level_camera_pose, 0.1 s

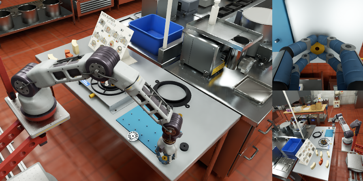R 168 997 668, -2 100 2, 67 3 -74, 0, tips 19 -7 146, 18 7 145, -18 7 145, -18 -7 146. Base. Camera 1012, 2 65 76, 100 -3 0
R542749417498600502567503426000t500500500i500500500m500500500r500500500 B500500500

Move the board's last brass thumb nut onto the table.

Rt500497500i500502500m500502500r500499500
